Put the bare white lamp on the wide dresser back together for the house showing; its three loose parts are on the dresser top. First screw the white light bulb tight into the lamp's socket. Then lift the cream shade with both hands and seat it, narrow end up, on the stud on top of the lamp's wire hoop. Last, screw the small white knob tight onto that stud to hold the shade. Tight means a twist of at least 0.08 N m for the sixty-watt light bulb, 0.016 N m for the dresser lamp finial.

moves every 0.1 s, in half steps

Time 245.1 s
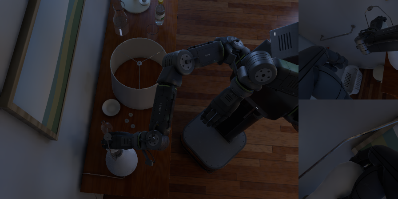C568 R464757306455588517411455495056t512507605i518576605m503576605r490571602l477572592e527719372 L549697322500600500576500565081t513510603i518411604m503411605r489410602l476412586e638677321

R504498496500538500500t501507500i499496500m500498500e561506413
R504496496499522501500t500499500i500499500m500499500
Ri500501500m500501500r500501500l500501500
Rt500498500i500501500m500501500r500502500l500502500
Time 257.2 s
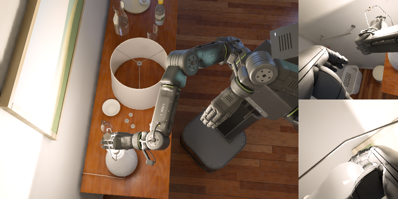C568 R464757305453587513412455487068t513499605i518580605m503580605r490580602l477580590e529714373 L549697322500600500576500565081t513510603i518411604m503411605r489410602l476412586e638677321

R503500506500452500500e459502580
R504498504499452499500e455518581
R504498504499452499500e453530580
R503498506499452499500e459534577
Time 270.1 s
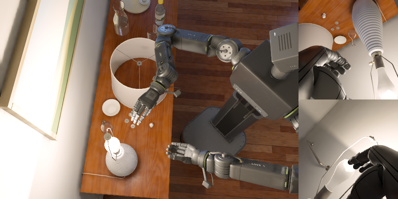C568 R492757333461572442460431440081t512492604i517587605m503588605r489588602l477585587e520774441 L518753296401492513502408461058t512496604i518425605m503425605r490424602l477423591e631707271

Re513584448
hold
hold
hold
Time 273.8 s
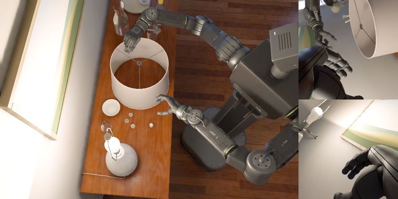C568 R474785431461571442461430440032t513517605i520561605m505561605r491534556l482533550e568794470 L510788357416555495510506401042t513487604i517433605m503433605r490433602l477431592e595739283

R513500604t500502500i500499500m500499500 L507506583537486475500e468554534
R511500581t500503500i500498500m500498500e497482511 L510504580537486475500e471568531
R510502559500498500500t501507499i500496500m500496499r500500498l500500498e498480513 L511502578537486475500e476582533
R508502536t500499500i500501500m500499500r500500501l500499500e498482510 L513502577535486476500e477592534
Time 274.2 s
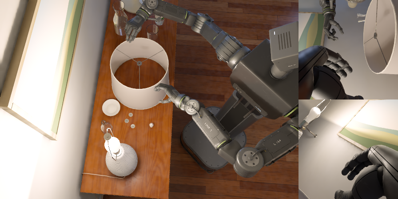C568 R475786445462572442461430440023t513522604i520558605m505558605r492534554l482533549e568792472 L511790372426568501522526406042t513487604i517433605m503433605r490433602l477431592e590749288

Rt500498500i500501500m500501500r500500501 L513500577534486475500e481596544
Rl500500501 L513500574534486475500e483582547
L515498573535486474500
L516496569535486474500
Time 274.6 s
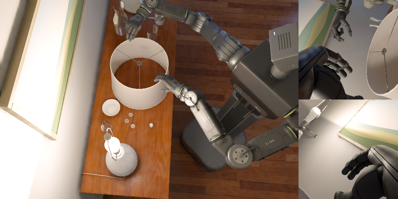C568 R475786446462572442461430440028t513519604i520560605m505560605r492534556l482533550e569791472 L513790386438578511535540415042t513487604i517433605m503433605r490433602l477431592e587764296

L516494566534484475500
L517492560534484475500
L515492556534482475500e493534546
L513492550535482476500e494522541
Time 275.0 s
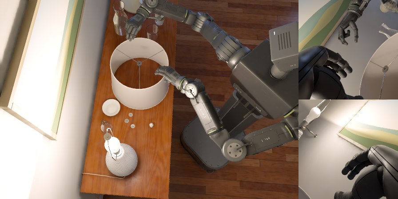C568 R476786446462572442461430440028t513519604i520560605m505560605r492534556l482533550e569791472 L515789397449583522551550430042t513487604i517433605m503433605r490433602l477431592e585772304

L512492546535482476500e492512536
L509496534529482479500e494512529
L507496523524484481500e496508522
L505498514516490488500e498504515
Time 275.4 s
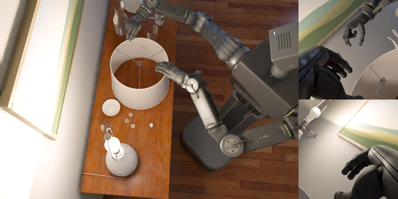C568 R476786446462572442461430440028t513519604i520560605m505560605r492534556l482533550e569791472 L516789403457584532564553445042t513487604i517433605m503433605r490433602l477431592e584774309

Le498500510
hold
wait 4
R504496499
hold
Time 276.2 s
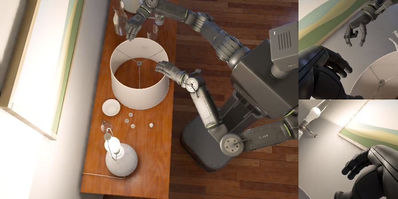C568 R476786446462572441461430440028t513519604i520560605m505560605r492534556l482533550e569791472 L516789404458584534565554447042t513487604i517433605m503433605r490433602l477431592e584774310

hold
hold
R504500499 L506500500
R504508499e496508501 L506508500e498508504
R504522499e496524501 L504522499e498524504
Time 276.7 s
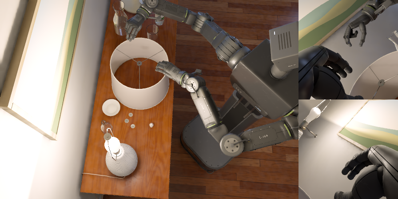C568 R476786446462572442461430440028t513519604i520560605m505560605r492534556l482533550e569791472 L517789404458584534565554447042t513487604i517433605m503433605r490433602l477431592e584775310

R503540500e496540501 L503540500e498540504
R503554500e496552498 L503556500e501554504
R503560500e497554497 L503560500e501558504
R504556499e497552497 L504556499e501554504
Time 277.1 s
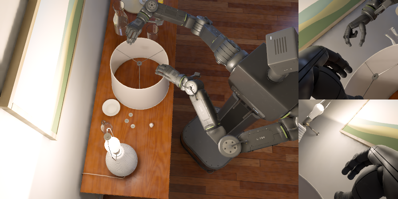C568 R476795446462572441461430440028t513519604i520560605m505560605r492534556l482533550e569799472 L516799404458584534565554447042t513487604i517433605m503433605r490433602l477431592e584784310

R504548499e497548500 L504548499e500548503
R504546499e496548501 L504546499e498546504
R504546499e496548501 L503546500e498548504
R503548500e496548501 L503546500e498548504
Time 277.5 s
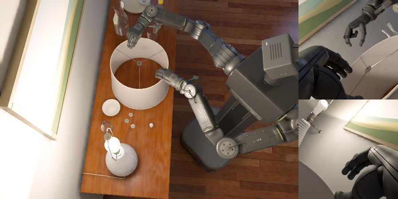C568 R476804446462572441461430440028t513519604i520560605m505560605r492534556l482533550e569808472 L516808404458584534565554447042t513487604i517433605m503433605r490433602l477431592e585793310

R503542500e496546501 L503542500e497546503
R503530500e494540503 L504532499e497536503
R504514499 Le497522503
hold
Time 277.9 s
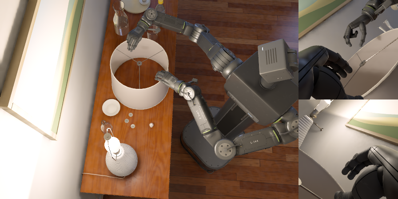C568 R475811446462572442461430440028t513519604i520560605m505560605r492534556l482533550e569816473 L516814404458584534565554447042t513487604i517433605m503433605r490433602l477431592e584799310

hold
hold
hold
R503502500 L503506503m500501500
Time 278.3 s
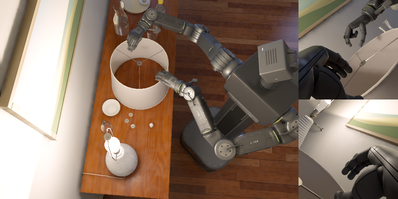C568 R476811446462572442461430440028t513519604i520560605m505560605r492534556l482533550e569816473 L517814404458584534565554447042t513487604i517433605m503433605r490433602l477431592e584800310

R503506497 L504514504r500501500l500502500
R503512497500502500500 L505526506501500501500t500495500i500503500m500502500
R503518495 L507536507t500498500i500502500m500502500r500502500l500503500
R503522495500502500500 L507546507i500501500m500501500r499504500l500503500
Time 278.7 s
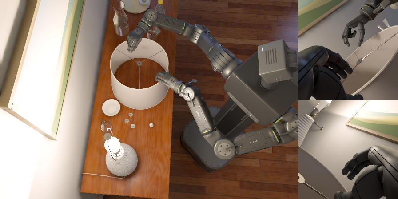C568 R475813445462572442461430440028t513519604i520560605m505560605r492534556l482533550e569817472 L517818405458584534565554447037t513485604i517435605m503435605r490434602l477433592e585803311

R502526493500502500500 L507548507t500494500i500503500m500503500r499507500l500506500
R502526493 L505544506t500496500i500505500m500505500r500504500
R502522493 L504534504t500494500i500507500m500508500r500506500l500507500
R502514496 L504522502t500491500i500511500m500511500r500510500l500511500
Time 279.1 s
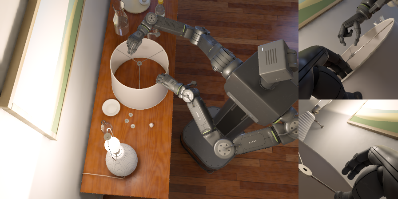C568 R475818444461572442460430440028t513519604i520560605m505560605r492534556l482533550e570819471 L517826406458584534565555447028t513481604i517440605m503440605r489440602l476440592e587808312

R503510497 L504514499t500490500i500511500m500511500r500510500l500505500
L503510497t500497499i500502499m500501499r500505500l501501500
Lt501494498i500503499m500501499l501502500
Li500502499r500502499l501502500
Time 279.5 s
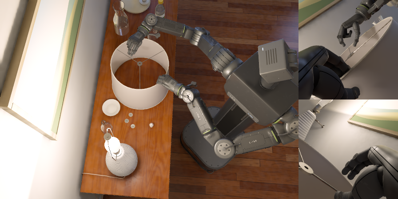C568 R475819444461572442460430440028t513519604i520560605m505560605r492534556l482533550e570820470 L517827406457584534564555447014t513473604i517447605m503447605r489447603l476441592e587809313

Lt500495499i500504500m500502500l500501500
Ll500501500
Lt500498500i500503499m500502500l500501500
Lt500497500i500504499m500502500
Lt500496499i500504499m500502500
Lt500495498i500505499m500502499
Lt500494498m500503499l500502500
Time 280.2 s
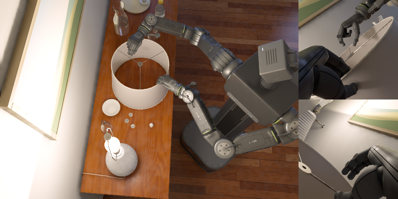C568 R475819444461572442460430440028t513519604i520560605m505560605r492534556l482533550e570820470 L517827406457584534565555447003t513466602i518450605m503451604r489448602l477441592e587810313

Li500506498l500502500
Lt501494498
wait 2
R503500497t500503500i500499500m500499500
R502504493t500507499i500497499m500497499r500500498l501500499
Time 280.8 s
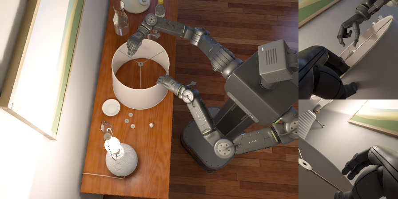C568 R475819444461572442460430440027t513520604i520559605m505559605r492534556l482533550e570820470 L517827406457584534565555447002t513466602i518451604m503453604r489448602l477439592e587809313

R499512490500502500500t500502500i500499500m500499500r500500499l501500500
R498516486t500506499i500497500m500497500r500500499l500500499
R498520483t500502501i500497501m500497501r500500501l500500501
R498518483i500494500m500494500
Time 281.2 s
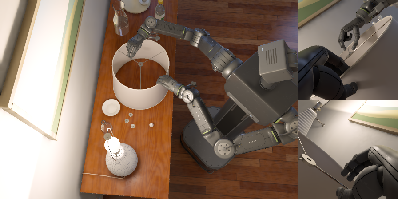C568 R474822441461572442459430441018t513525604i520556605m505556605r492534555l482533550e570821469 L517827406458584534565555447002t513466602i518451605m503453604r489448602l477439592e587809313

R499514487t500502501
R500508492t500504500i500495500m500495500
R502504496t500505500i500496500m500496500
Rt500505499i500498500m500498500l500500499
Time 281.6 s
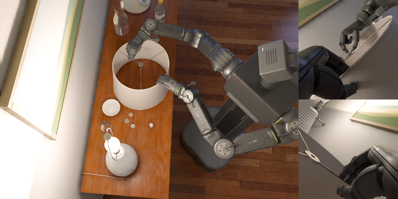C568 R474824440461572442460430441009t513529605i520550605m505550605r492534556l482533550e570822468 L517827406458584534565555447002t513466602i518450605m503453604r489448602l477439592e587809313

Rt501510497i499495498m500495498r500500498l500500498
Rl501500498
Rt501511496i499494498m499494497r500500497l501500498
Rt501509496i499495498l501500498
Rr500500498
Rt501509496i499494498m500494498r500500498l500500498
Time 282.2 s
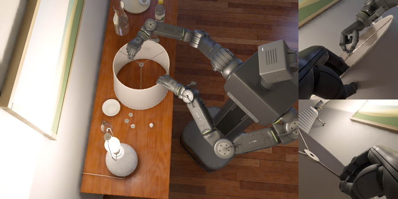C568 R474824440461572442460430441000t514536602i519547604m505548604r492534552l482533547e570822468 L517827406458584534565555447001t513466602i518451604m503453604r489448602l477439592e587809313

Rr500500498l500500498
Rr500500498
Rr500500498l500500498 Lr501502500l499503500
Rt500509496r500500498
Rr500501498l500501498
R503496500 L501504499e499496501
R503488500e501486504 L501496499e499490501
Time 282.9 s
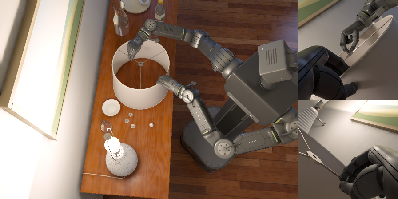C568 R474824440461572442460430441000t513536602i519546604m505546604r492534548l482534543e570822468 L517827406458584534565555447002t513466602i518451604m503453604r490449602l477439592e587809312

R503474500t501510496r500501499l500501499e501472504 L501482499e500476503
R503456500e500456503 L501462499e500462503
R503442500e499448501 L504442499e499448501
R506436500r499501499e497444503 L506434497t501494498i499504499m500501500r500502499l499503499e499444501
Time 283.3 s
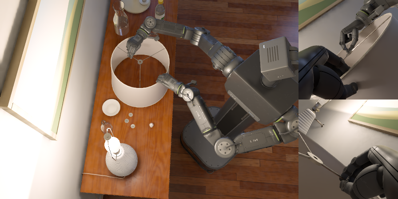C568 R474818440461572442459430441000t513537602i519546604m505546604r492535547l482535543e570816469 L517822406458584534565554447002t514466603i518452604m503453604r490449602l477440592e587803312

R506438500i499495498e499446501 L506438497e499446501
R504442499t500508497e497448500 L504442499e498448504
R503446500r500501500e497450500 L503446500t501493498e498450504
R503448500e497450500 L503450500e500452503
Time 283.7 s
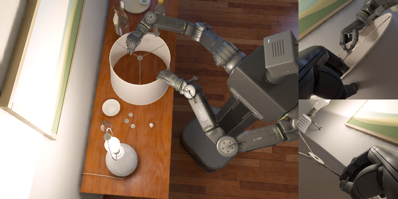C568 R474808440461572442459430441000t513537602i519546604m505545604r491536547l482535542e570806469 L517811406458584534565554447002t513467603i517452604m503453604r490450602l477440591e587793312

R503450500e497450500 L504452499e500454503
R504454499e499452499 L504454499t502492497m500501500e501456504
R504464499e499458496 L504464499i500505499e504462504
Le503478506
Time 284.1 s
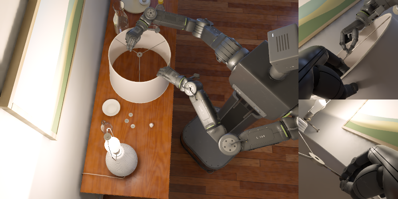C568 R474800440461572442459430441000t513537602i519546604m505545604r491536547l482535542e570798469 L517804406458584534565554447002t514467603i517452605m503454604r490450602l477440591e587785312

Lt501492497
L504498499m500501499
Lt501491497
hold
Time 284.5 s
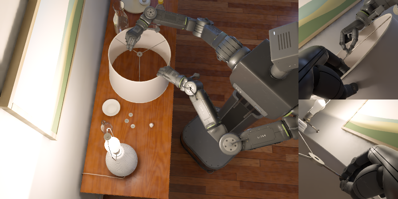C568 R474800440461572442459430441000t513537602i519546604m505545604r491536547l482535542e570797469 L517803406458584534565554447001t514467603i517452605m503454604r490450602l477440591e587784312

Lm500501500
R506496497 L504496496
R509496492500502500500 L509496489
R514496479t500508497 L512496478
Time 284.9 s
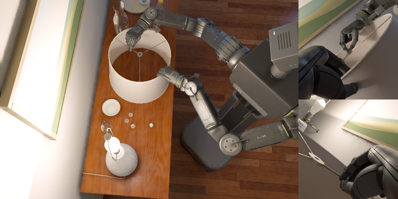C568 R474800439461572443459431441000t513537602i519546604m505545604r491536547l482535542e571797469 L517803405458584534565554447001t514467603i517452605m503454604r490450602l477440591e587784312

R520494463 L522496462
R527494446m500496498 L528494445
R535492428i500494498 L534492427500500500500
R541492417497500500500e533510497 L540490416
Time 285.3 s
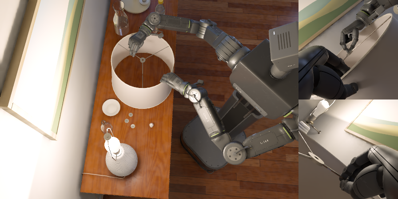C568 R479799429461572443459431441000t513538602i520545604m506545604r491536547l482535542e575799468 L522802395458584534565554447001t514467603i517452605m503454604r490450602l477440591e591785303

R544492409 L544490409
R545492406496498498500 L546490408499498499500e540482413
R543492405t499509496 L543488407
R540492404497496497500 L544488409497496497500
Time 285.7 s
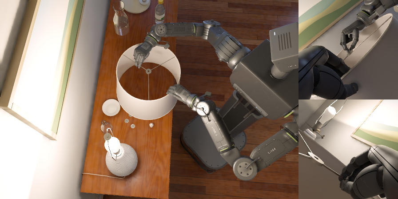C568 R486798412462572442458430442000t513538602i520545604m506545603r491536547l482535542e580800468 L529801379458585533566553447002t514467603i517451605m503454604r490450602l477440591e598782287

R539492403497494497500 L543486410497496497500
R536492403497492497500t500508497e490490507 L544486412497494497500
R535490401497492497500e480484510 L543484413497494497500
R535490401496492496500e470480511 L544482415499492496500i500506498m500502499r499501499
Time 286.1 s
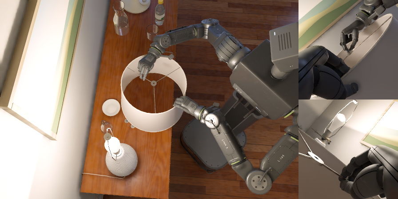C568 R492797395466572440459431441000t513538602i520545604m506545603r491536547l482535542e579799469 L537799363459586530569551448002t514467603i517452605m503454604r490450602l477440591e608778274

R534488403496490496500e458478511 L543478416497490494500
R534484403496490496500e449476509 L541474417497490494500
R531480402496488496500e436472507 L541470420497490494500
R531474402496488496500e428472500 L542464422496488496500
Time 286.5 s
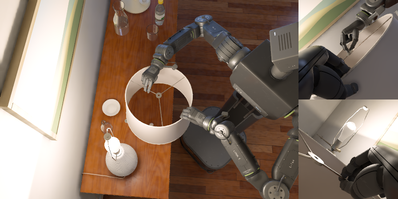C568 R497795377472572436460431440000t513538602i520545604m506545603r491536547l482535542e571794471 L544794348460588526573548452001t514467603i518452605m503454604r489449602l477440591e619772264

R531468405496488496500 L542458424496488496500
R530462408496488496500 L541452426496488496500
R530452411496488496500 L539444430499490496500
R529444415496488496500 L539436436499490496500
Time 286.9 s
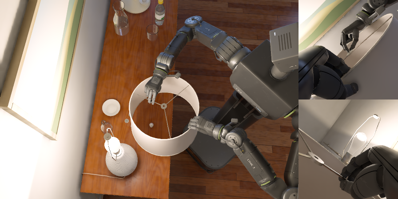C568 R502789361479571433463431438000t513538602i520545604m506545603r491536547l482535542e558793468 L550786335461590522578545456001t514467603i518452605m503454604r489449602l477440591e631762257

R528432424497490497500 L537426442499490496500e562426476
R525424432497492497500 L534418448497490497500t500490496r500501500e559426482
R526414442497492500500 L532412455499492499500e553428490
R522410450499492499500 L528408462500492500500e553432493
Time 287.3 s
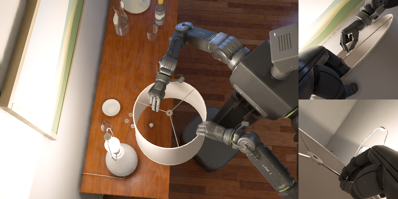C568 R507776349483571431465431437000t513538602i520545604m506545603r491536547l482535542e545793459 L556772326462591519581542460001t513467603i518452605m503454604r489449602l477440591e641750253

R521402460 L526402469500494500500
R519402467499496501500t501509496i498494498m499496498 L523402474500494500500
R517398471499496501500 L521400478
R515396475499496501500 L518400481500496503500
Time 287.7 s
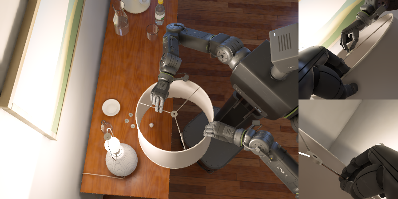C568 R509759342485571431467431436000t513538602i519544604m505544603r491536547l482535542e532785452 L559754321462591517583542463001t513467603i518452605m503454604r489449602l477440591e649739253

R514394479 L518400484
R512394484499498501500 L515400487501498504500
R512392486500498503500 L513400488
R510392491500498503500 L512400489503498503500e505462509
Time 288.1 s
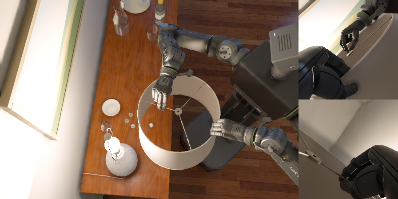C568 R511740339486571431468430436000t513538602i519544604m505544603r491536547l482535542e522774444 L561737319460590517583543463001t513467603i518452605m503454604r489449602l477440591e651732255

R509392492500498503500 L512402492501498504500e502460511
R509394492500498503500 L510402493e498460513
R507394493501500504500 L509402495501500504500
R507394493501500504500 L506402495503500506500
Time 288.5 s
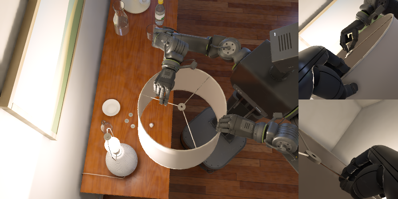C568 R512722338485571431470431435000t514538602i519544604m505544603r491536547l482535542e514765433 L562719317459589517582545464001t513467603i518452605m503454604r489449602l477440591e651725257

R506394495500500506500e477426453 L505404493503500506500
R504394496500500506500e483414467 L505404493503500506500
R504394499500502506500e494404478 L503404495503500506500
R503394500501502504500t500508497e500404482 L502404496504500507500
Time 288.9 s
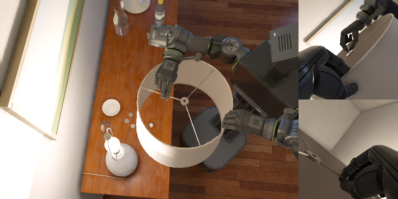C568 R512704337483572432471431434000t513538602i519544604m505544603r491536547l482535542e511750425 L562703316457588519581547464001t513467603i518452605m503454604r489449602l477440591e648719260

R500394497500502506500e505406482 L497406494504500507500
R497394497500502506500e510408478 L496408493504502507500
R496396496501502507500m500496499e515410481 L493410490502502509500
R495400494501502507500e519414480 L493416490
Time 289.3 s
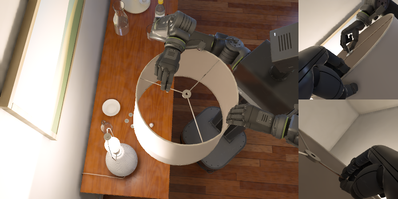C568 R511685336480572434473431433000t513538602i519544604m505544604r491536547l482535542e513734422 L561686314454586521578551464001t513467603i518452605m503454604r489449602l476440591e643713264

R495412494501502507500e521424481 L493426490501500507500
R495428494500502506500t501509496i499494498m500496498e519438485 L495440491503500506500
R497448497500502506500e516456491 L496456493503500506500
R497464497e512470495 L499472496
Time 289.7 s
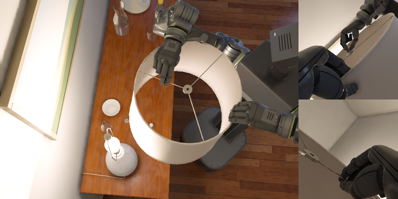C568 R509673335477572435475431433000t513538602i520544604m505543604r491536547l482535542e516721419 L559676313452585522577553464001t513467603i518452605m503454604r489449602l477440591e640708268

Rt500509496 L501484499501500504500
L503492500t501490496i499506498m500501500r501502499l499502501
hold
R504498502
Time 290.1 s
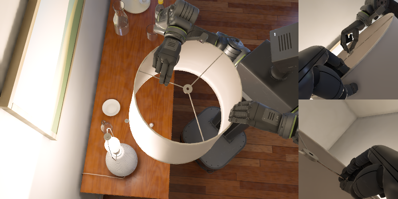C568 R509672334477572434475430433000t513538602i520544604m505543604r491536547l482535542e517719419 L559675313451584522576554464001t513467603i517452605m503454605r490450602l476441592e639707268

Li500506498r500501500l499503500
Ri498494497
hold
R505498503 Ll500504499
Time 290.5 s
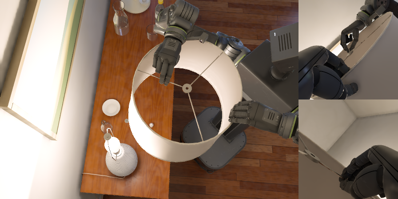C568 R509672334477572434475430433000t513538602i519544604m505543604r491536547l482535542e517720419 L559675313451584522576554464001t513467603i517452605m503454605r489449602l476441592e639707268

Ri499494498
hold
hold
R504492502 L506492500
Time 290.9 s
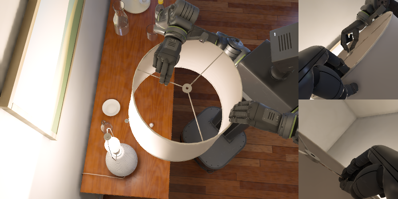C568 R509672335477572434475430433000t513538602i519544604m505543604r491536547l482535542e517720419 L559675313451584522576554464001t514467603i517452605m503454605r489449602l476442592e639707268

R504484502e507488499 L506482500
R504470502497500500500e513476499 L504468502
R501456501e515468492 L503456500499498501500t500489496r500502499l500502500
R497442500 L499442499497498503500
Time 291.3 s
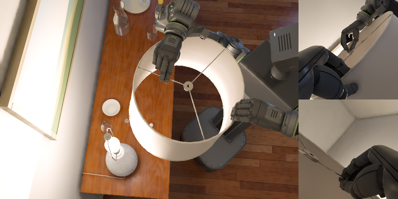C568 R509666334477571434475430434000t513538602i519544604m505543604r491536547l482535542e519716419 L559669313451584522576554464001t513467603i517452605m503454605r489450602l476442592e638705271

R492432494497500503500e523452469 L492434494e486454545
R479432486498502507500e529448466 L477440483500500506500e478460547
R466438480500502508500e530450459 L463450474501502510500e470472541
R453450472501504510500 L449470468502502511500
